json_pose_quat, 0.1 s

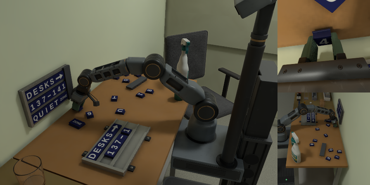R 708 71 30, 39 -1 -92, 6 100 1, 33. Base. Camera 111 970 690, 24 -84 -49, -96 -27 0
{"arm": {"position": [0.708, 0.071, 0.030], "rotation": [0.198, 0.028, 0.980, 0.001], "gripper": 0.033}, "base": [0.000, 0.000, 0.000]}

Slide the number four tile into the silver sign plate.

{"arm": {"position": [0.704, 0.072, 0.046], "rotation": [0.198, 0.011, 0.980, 0.004], "gripper": 0.024}}
